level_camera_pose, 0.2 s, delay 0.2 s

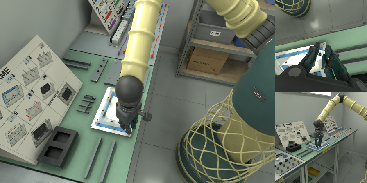R 4 641 341, 1 100 0, -67 1 -74, 18. Base. Camera 1568, 5 77 63, 100 -6 0
R501660335501600500433501426018 B500500500

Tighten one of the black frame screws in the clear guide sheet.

R502660338501600500514500401018
